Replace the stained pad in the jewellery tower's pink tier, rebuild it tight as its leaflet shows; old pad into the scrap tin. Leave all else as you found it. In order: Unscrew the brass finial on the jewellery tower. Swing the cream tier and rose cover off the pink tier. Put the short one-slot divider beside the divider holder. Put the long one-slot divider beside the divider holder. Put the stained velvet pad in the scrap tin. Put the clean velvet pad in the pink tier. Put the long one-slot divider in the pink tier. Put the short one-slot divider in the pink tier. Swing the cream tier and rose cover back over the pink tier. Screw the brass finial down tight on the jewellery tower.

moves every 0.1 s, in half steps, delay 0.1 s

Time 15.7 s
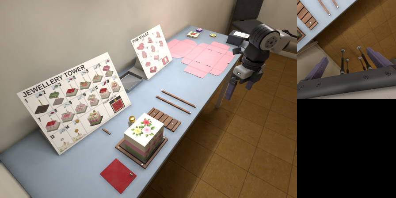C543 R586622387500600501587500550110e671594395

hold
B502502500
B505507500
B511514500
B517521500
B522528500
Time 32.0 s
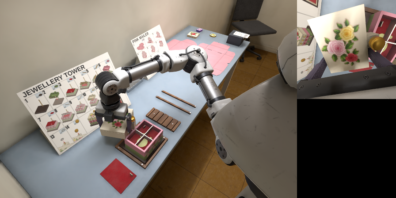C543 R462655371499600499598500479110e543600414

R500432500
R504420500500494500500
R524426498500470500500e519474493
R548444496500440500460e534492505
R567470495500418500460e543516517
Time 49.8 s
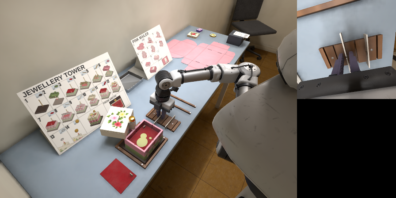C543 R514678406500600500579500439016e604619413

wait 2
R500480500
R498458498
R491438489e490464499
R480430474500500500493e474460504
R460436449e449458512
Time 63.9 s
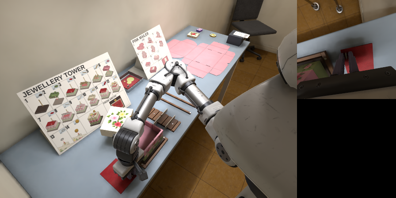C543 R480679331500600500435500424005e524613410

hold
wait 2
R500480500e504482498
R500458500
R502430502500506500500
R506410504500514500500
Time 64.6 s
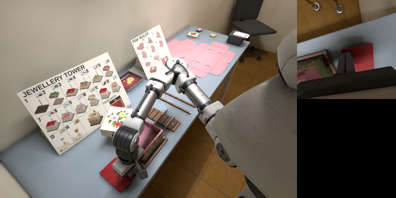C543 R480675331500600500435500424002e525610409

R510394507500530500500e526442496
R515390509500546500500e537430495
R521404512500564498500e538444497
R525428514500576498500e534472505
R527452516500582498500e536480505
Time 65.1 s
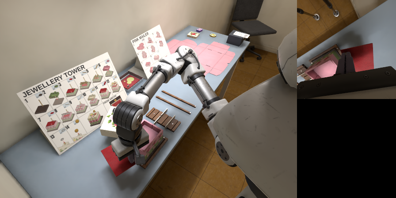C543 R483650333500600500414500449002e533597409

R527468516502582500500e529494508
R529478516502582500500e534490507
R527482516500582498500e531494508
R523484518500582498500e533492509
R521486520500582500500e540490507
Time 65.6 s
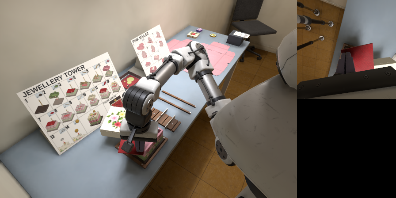C543 R490641337500600500402500519002e542594411

R518488521502582500500e533498509
R516488523500582500500e538492505
R512490525500582498500e540488503
R510492527500584498500e536494505
R508492529500582500500e538494503
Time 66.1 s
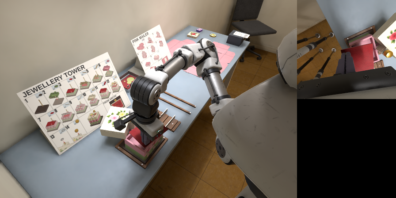C543 R494638343500600500440500580002e551591412

R506494531502582500500e531504508
R504496532502582500500e534496503
R501498534500582500500e530504504
R499498538500582500500e530502502
R497500538500582500500e530498500
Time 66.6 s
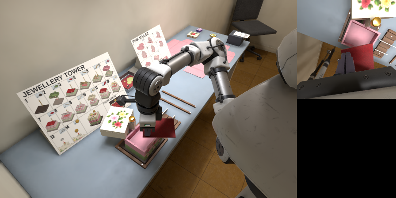C543 R495636351500600500510500600002e560591413

R495500538502582500500e524502502
R497500538502582500500e526496498
R497500538500582500500e528496498
R497500538500582500500e524500500
R495500538500582500500e524496498
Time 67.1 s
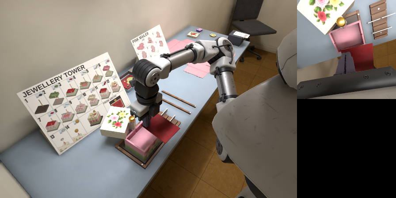C543 R495636361500600500574500567002e567591414

R495500538500582500500e518506501
R497500538500582500500e520500500
R497500538500582500500e516506501
R497504540502582498500e514504501
R497512538502582498500
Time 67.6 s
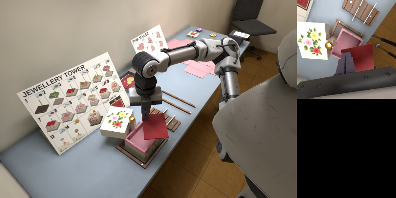C543 R494636371500600500600500500002e573592414

R497534534500576500500
R498556528500566500500
R498574520500544500500
R497576512502526500500
R500564504
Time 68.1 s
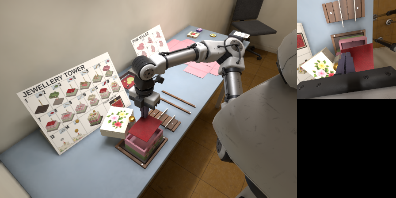C543 R493647379501600500582499443002e576592413

R500544500500504502500
R500522500
R500508500
hold
hold
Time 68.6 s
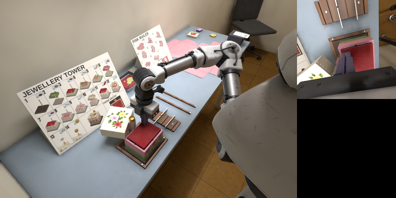C543 R493657379500600500579500439002e576595415

hold
R500502500
R500506500
R500506500
R498504500
R498504500
R500504500
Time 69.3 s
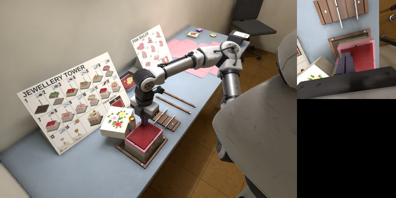C543 R493658379500600500579500439002e576596415

R500504500
R500504500
R500506500
R500508500
R500510500
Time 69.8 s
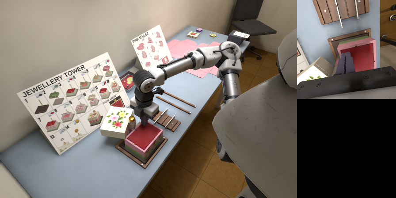C543 R493659379500600500579500439002e576596415

R500512500
R500512500e498496498
R500510498e498496498
R502510498500502500500
R502510500
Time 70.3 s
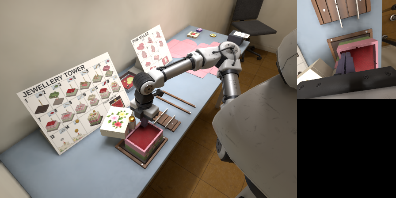C543 R493662379500600500579500439002e576596415

R500510500
R500510500
R500512500
R500510500
R500506500
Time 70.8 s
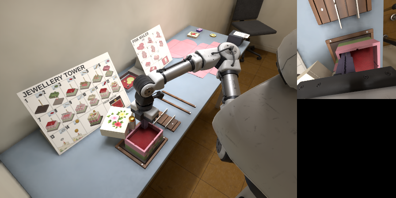C543 R493665379500600500579500438002e575598416

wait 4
R500502500500500500510
R500502500500500500506
hold
hold
hold
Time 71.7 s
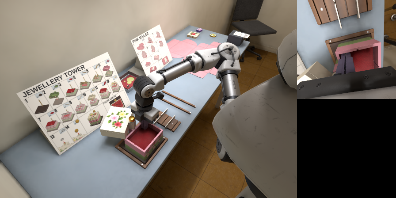C543 R493665379500600501579501438006e575598416

hold
hold
R500484500
R500466500
R500456500
R504460504
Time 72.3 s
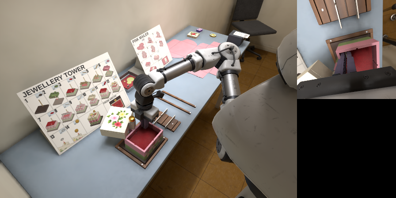C543 R493662379500600500579500438006e576597416

R518478523
R537498547500498500511
R555514568e579522492
R564522579e589526487
R566524581e585530484
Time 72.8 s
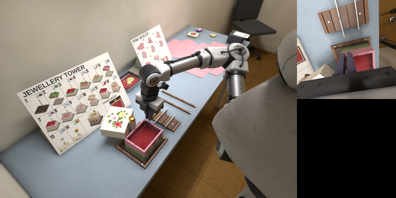C543 R500658388500600500579500439006e586598414

R561526575e573532484
R546536558e551530488
R529544538e535524493
R514540521
R505530508
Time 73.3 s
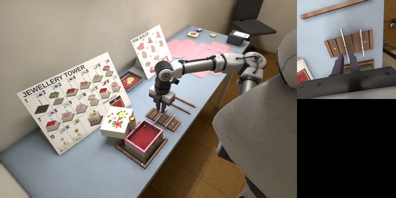C543 R513667405500600500579500439017e603606411

R502516502500500500500
hold
hold
hold
R498516498
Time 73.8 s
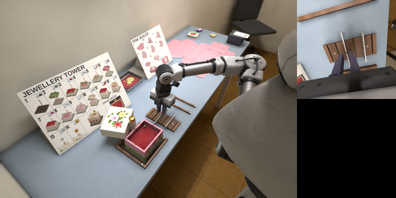C543 R514671406500600500579500439017e604608411

R498532498
R500538498
R500530500
R500518500
hold
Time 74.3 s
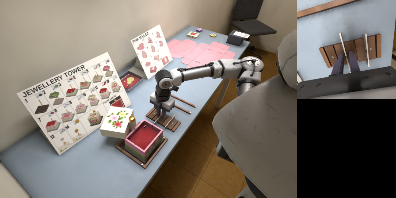C543 R514678406500600500579500439017e604611412

hold
R500500500500500500484
hold
hold
hold
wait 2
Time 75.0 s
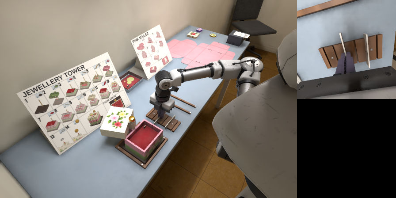C543 R514678406500600500579500439003e604611412

hold
hold
R500482500
R500462500
R500444500
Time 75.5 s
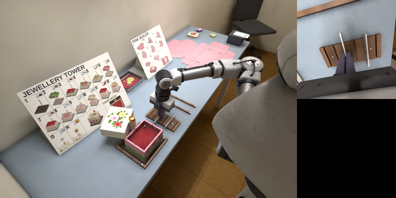C543 R514676406500600500579500439002e604611412

R500436498e499462490
R495428490
R488424477
R472428450
R458440423
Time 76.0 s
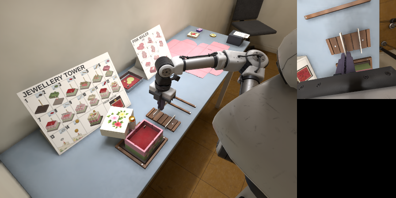C543 R512658402500600500579501439002e603602410

R445458400e421450508
R440474389e402472517
R440488391e396496524
R445498402498500500500e398496516
R460508425
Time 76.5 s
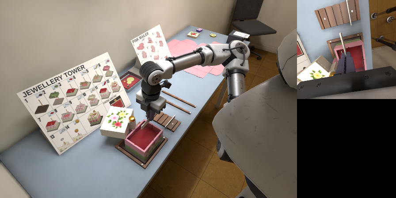C543 R498650376500600500579500439002e583594414

R472516446
R484524471
R493528489
R498520498
hold
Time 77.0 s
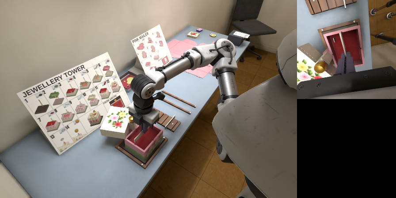C543 R492655366500600500579500439002e569593414

hold
hold
R500502502
R500506500
R500510500
R500512500
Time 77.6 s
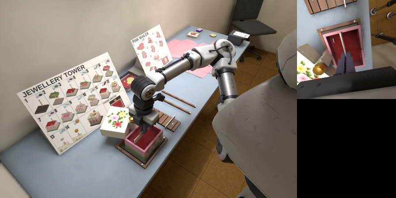C543 R492656366500600500579500439002e569594415

R500510500
R500506500
R500504500
R500504500
R500504500
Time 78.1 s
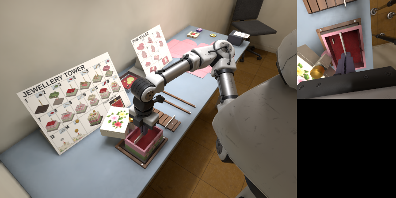C543 R492658366500600500579500439002e569594415

R500504500
R500504500
R500508500
R500510500
R500510500
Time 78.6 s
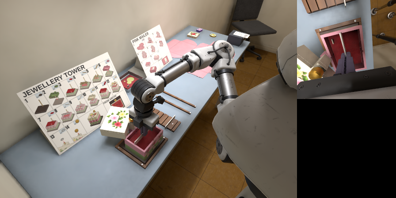C543 R492660366500600500579500439002e568595415

R500510500
R500510500
R500510500
R500510500
R500510500
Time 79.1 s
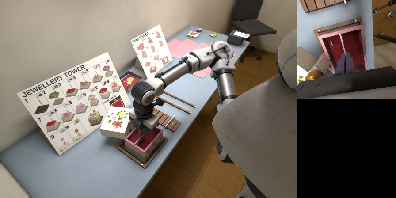C543 R492662366500600500579500439002e568596416

R500510500
R500508500
hold
hold
hold
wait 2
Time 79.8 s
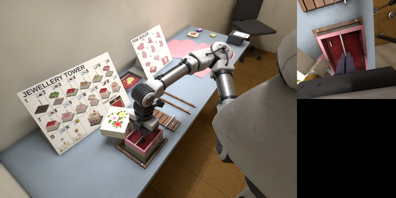C543 R492664366500600500579500439002e568597416

R500500500500500500514
hold
hold
hold
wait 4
R500482500
